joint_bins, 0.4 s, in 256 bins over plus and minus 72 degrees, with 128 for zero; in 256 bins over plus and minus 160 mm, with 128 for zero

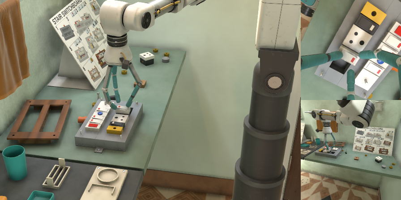R joints 46 39 -75 118 54 -93 72, 446 -110 80, 0 0 -100, 100 3 0, 35, tips 0 -24 200, 21 12 199, -21 12 199. Torso joints 519. Base. Camera 88 1057 779, 19 -85 -49, -98 -21 -1

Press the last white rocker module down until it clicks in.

127 126 127 122 126 131 125 51 128 127 128 128 128 128 128 128 128 128 128 128 128
